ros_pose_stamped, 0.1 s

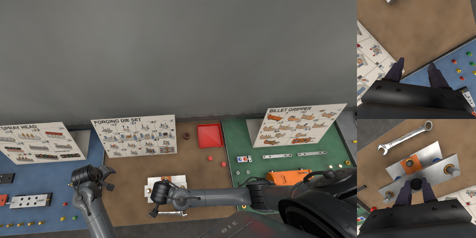R 202 50 138, 0 0 -100, 64 77 0, 29. L 396 281 147, 0 0 -100, -35 94 0, 63. Base. Head -29 69. Camera 209 -27 996, 32 -17 -93, -48 -88 0
right_pose: {position: {x: 0.2020, y: 0.0501, z: 0.1376}, orientation: {x: -0.341, y: -0.940, z: 0.000, w: 0.003}}
right_gripper: {position: 0.0290}
left_pose: {position: {x: 0.3963, y: 0.2809, z: 0.1473}, orientation: {x: 0.177, y: -0.984, z: 0.001, w: 0.000}}
left_gripper: {position: 0.0629}
base: {forward: 0.0000, left: 0.0000, turn_left: 0.000}
head: {pan: -0.500, tilt: 1.198}

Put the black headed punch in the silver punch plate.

right_pose: {position: {x: 0.2020, y: 0.0502, z: 0.1386}, orientation: {x: -0.341, y: -0.940, z: 0.000, w: 0.002}}
right_gripper: {position: 0.0420}
left_pose: {position: {x: 0.3963, y: 0.2808, z: 0.1474}, orientation: {x: 0.177, y: -0.984, z: 0.001, w: 0.000}}
left_gripper: {position: 0.0624}
base: {forward: 0.0001, left: 0.0000, turn_left: 0.000}
